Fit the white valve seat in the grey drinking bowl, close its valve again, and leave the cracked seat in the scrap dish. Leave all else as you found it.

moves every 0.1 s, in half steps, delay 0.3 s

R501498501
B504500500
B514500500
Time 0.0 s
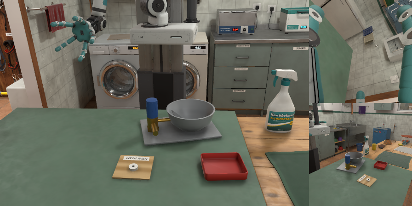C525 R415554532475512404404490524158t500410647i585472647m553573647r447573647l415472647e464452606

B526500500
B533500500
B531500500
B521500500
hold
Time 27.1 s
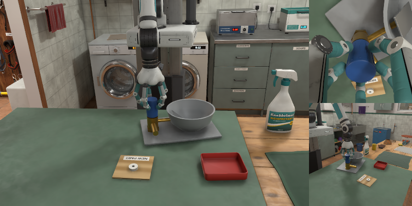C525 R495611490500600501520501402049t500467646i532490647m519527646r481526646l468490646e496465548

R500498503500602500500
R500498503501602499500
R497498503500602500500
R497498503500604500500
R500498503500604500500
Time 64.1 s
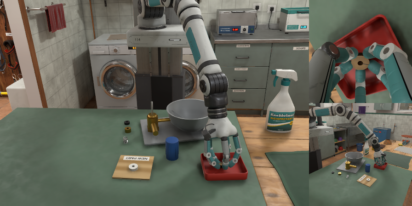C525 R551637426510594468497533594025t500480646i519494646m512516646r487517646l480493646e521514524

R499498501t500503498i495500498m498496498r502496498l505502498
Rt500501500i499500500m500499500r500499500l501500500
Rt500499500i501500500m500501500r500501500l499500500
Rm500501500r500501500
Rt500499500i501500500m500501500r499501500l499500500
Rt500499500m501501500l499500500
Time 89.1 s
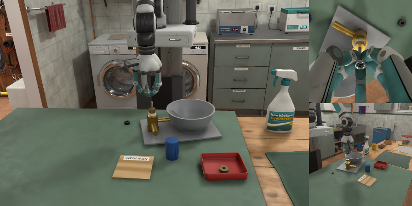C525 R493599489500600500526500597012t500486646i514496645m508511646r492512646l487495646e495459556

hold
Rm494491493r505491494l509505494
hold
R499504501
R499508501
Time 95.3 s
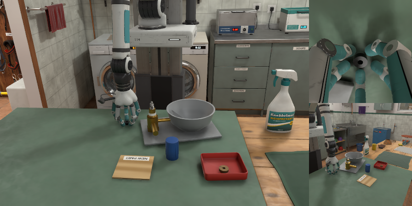C525 R466640511500600500551500586036t500474646i525492646m515521646r484521646l475492647e474480538

Rt500507500i492503500m495493500r505493500l508503500
Rt500510500i490503500m494492500r506491500l510503500
Rt500502499i497501498m498497498r502497498l504501498
Rt500505498i492502496m495494496r505494496l508503496
Rt500507495i489504493m493491493r507490493l511504493
Rt500507497m494492495r506491495
Ri490503495l510503495
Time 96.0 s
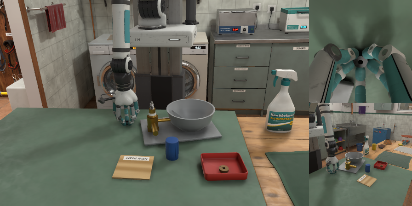C525 R466640511500600500551500586021t500482647i518494647m511515647r489515647l483494647e475480538

R500496503
R500490503
R500468503
R501444501
R506418497500498500500
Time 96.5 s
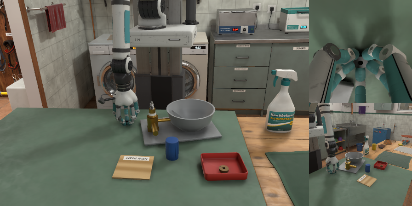C525 R466641511500600500551500586019t500482645i517495645m510514645r490514645l484494645e475480538

R513404493500496500500
R520404486500492500500
R528414480501490499500
R540426472501488499500
R548438466500484500500
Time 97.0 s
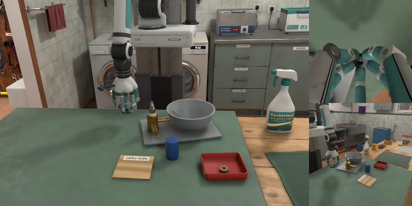C525 R468624510500600500550500587019t500482646i517495645m510514645r490514645l484494645e479467548

R560450458500482500500
R568462455501480499500
R570472454500480497500
R562482458499482499500
R544500471500488500500
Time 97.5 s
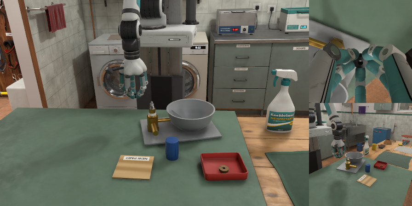C525 R480605501500600500538500593019t500482646i517495645m510514645r490514645l484494645e489458558

R527514482500494500500
R511512492499496499500
Rt500507496i490502495r506493495l509504495
hold
hold
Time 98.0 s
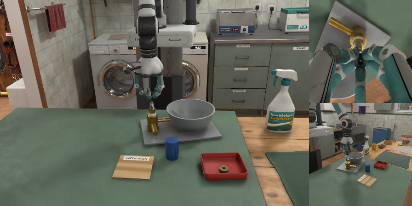C525 R494603491500600501525500597019t500482646i517495645m510514645r489514645l484494645e496460554

R497502503
R497508503
R497512503
R499514501
R500512503
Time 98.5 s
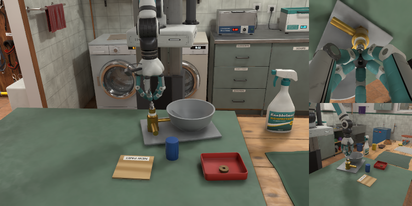C525 R495603490500600500524500597019t500483645i517495645m510514645r490515645l483495645e496461553

R500508503m495493496r505492496l510503495
R497506503
R497508503
hold
hold
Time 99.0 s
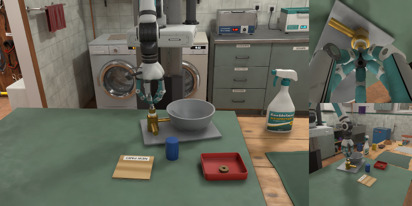C525 R495607490500600500524500597019t500483645i517495645m511514645r490515645l483495645e496462551

hold
Rt500503499i495501498m497496498r503496498l505502498
Rt500501500i499500500m500499500r500499500l501500500
Rt500499500i501500500m500501500r500501500l499500500
Rm500501500r500501500
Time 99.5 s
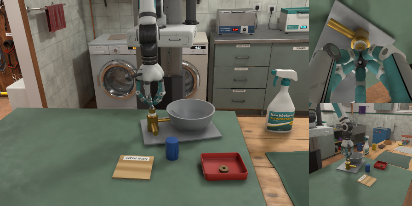C525 R495608490500600500524500597019t500483645i517495645m511514645r490515646l484495646e495463550

Rt500499499i501500499m501501499r499501499l499500499
hold
Rt500495500i505498500m503504500r497504500l495498500
Rt500491501i509497501m505508501r495507501l491497501
Rt500488501i512496501m507510501r493510501l488496501
Rt500488501i511496501m507510501r493510501l488496501
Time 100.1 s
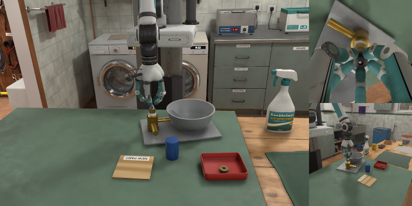C525 R495608490500600500524500597023t500481645i519494645m512516645r489516646l482494645e495463550

hold
Ri505498500r497504500
Rm501502500
Ri501500500
R499488501
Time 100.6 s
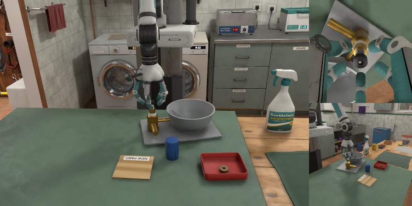C525 R495608490500600500524500597053t500465646i532489647m520528646r480528647l467489647e495463550

R500468500
R504460490
R510466473500498500500
R519484451500496500500
R527502431500494500500
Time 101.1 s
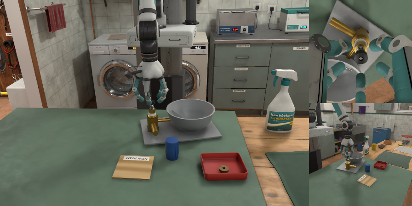C525 R495604490500600500524500597056t500464647i534489646m521529646r479529647l466489647e496461552

R532518418500492500500
R533528414499492499500
R534532415499494499500
R534532415499494499500
R532536421
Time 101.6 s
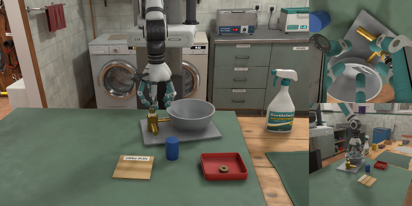C525 R502604472500600500519500598056t500464647i534489646m521529646r479529647l466489647e498467545

R527538431499496501500
R519538448
R511534469499498499500
R506524486
R500510497
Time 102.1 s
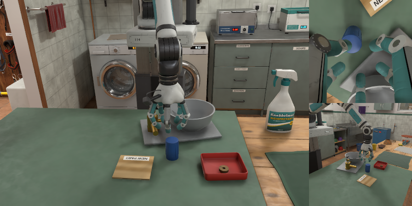C525 R510615450500600501514499599056t500464647i534489646m521529646r479529647l466489647e503486531

R499500501
hold
hold
R499514501
R499530501
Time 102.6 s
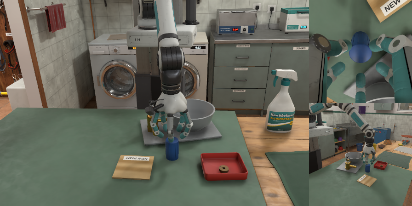C525 R511619447500600500514500599056t500464647i534489646m521529646r479529647l466489647e504493527

R497540503
R497540503
R497534503
R500524503
R500512503
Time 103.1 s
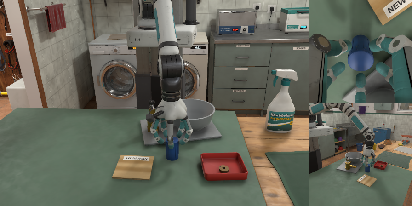C525 R511625447500600501514499599056t500464647i534489646m521529646r479529647l466489647e504497525

hold
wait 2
Rt500503500i497501500m498497500r502497500l504501500
Rt500507500i494502500m496495500r504494500l507502500
Rt500510500i491503500m494492500r506492500l505502500
Rt500505500i495501500m497496500r503496500l505502500
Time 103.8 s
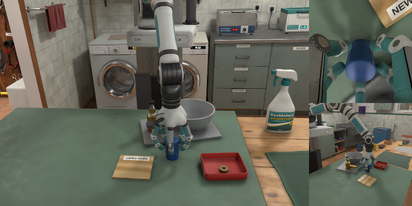C525 R511631447500600500514500599056t500464647i534489646m521529646r479529647l466489647e504501524

Rt500504500i495501500m497496500r503496500l505502500
Rt500503498i497501498m497496498r502496498l504501498
Rt500508496i490504495m493491495r506491495l510503495
Rt500510496i488504494m492489494r508489494l512504494
R499496501t500509496i489504495
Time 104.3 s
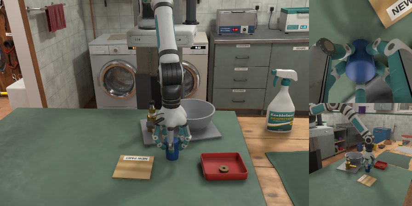C525 R511631447500600500514500599041t500472647i527491647m517524647r483523647l473491647e504501524

R499492501t500510496i488504495m492488494r508489494l513504494
R499480504t500511495i486505494m491486493r509487493l515504493
R496462507t500512494i484506492m490485491r510486491l516505492
R491444517
R486428534499502501500r510486492
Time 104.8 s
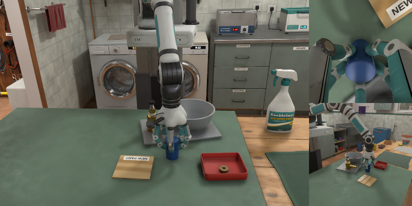C525 R511630447500600500514500599038t500473646i525491646m516522646r484522646l474492646e504501524

R480422551500504500500
R476424564500504500500
R471430571500504500500
R470434572501504499500
R470436572501504499500
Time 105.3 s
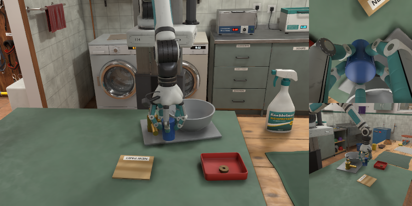C525 R508614455500600500516500599037t500473646i525491646m516522646r484521646l474492646e503486531

R470438575501506501500
R470442575501506501500
R471446573503506500500
R474458565501506499500
R477476556500504500500
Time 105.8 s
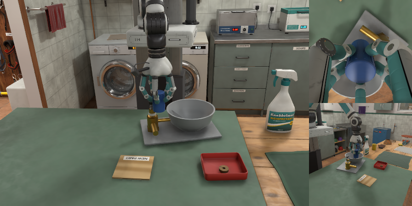C525 R501596475500600499520501598037t500473646i525491646m516522646r484521646l474492646e499465548

R481496541501504501500
R489514525i485506493m491485492l516504493
R494518514
hold
R497500503
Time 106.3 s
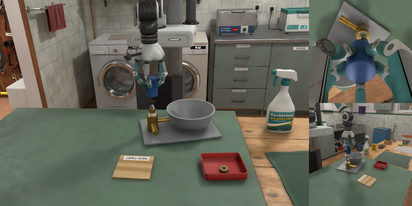C525 R495590489500600499524501597037t500473646i525491646m516522646r484521646l474492646e496455562

hold
hold
R500506503
R500514503
R497520503
R497522503
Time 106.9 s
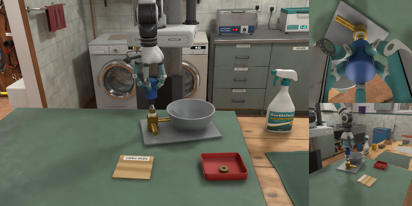C525 R495592490500600500524500597037t500473646i525491646m516522646r484521646l474492646e496456561

R499522501
R500522503
R499526504
R497528503
R499530501
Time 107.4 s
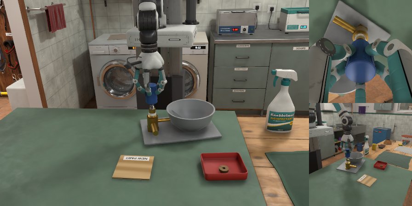C525 R495597490500600500524500597037t500473646i525491646m516522646r484521646l474492646e496458557

R499530501
R500530503
R497528503
R497522503
R497512503
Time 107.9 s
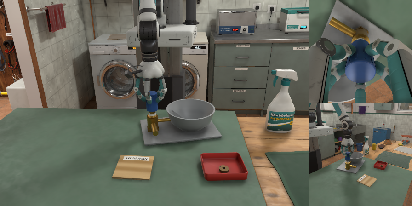C525 R495606490500600500524500597037t500473646i525491646m516522646r484521646l474492646e496462552

R500504503r510487493l516503493
hold
hold
R499500501499512499500
R499500501499528499500
